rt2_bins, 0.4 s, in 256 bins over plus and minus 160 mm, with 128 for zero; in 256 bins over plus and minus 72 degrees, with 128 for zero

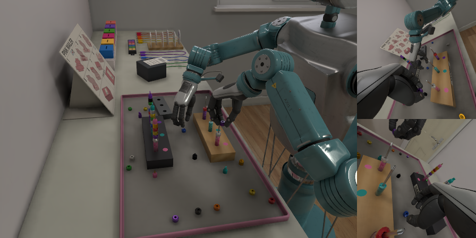R 517 -54 54, 0 0 -100, 71 71 0, 27, tips 15 26 124, 24 67 125, 6 68 125. L 441 113 152, 0 0 -100, -65 76 0, 8, tips 15 -36 124, 23 -59 125, 6 -59 125. Base. Camera 686 693 547, -17 -83 -54, -98 18 3

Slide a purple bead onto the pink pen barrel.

0 128 128 128 128 128 128 183 128 128 128 128 128 128 128 128 128 126 107 131 128 128 127 255 128 128 128 128 128 128 128 128 128 128 128 128
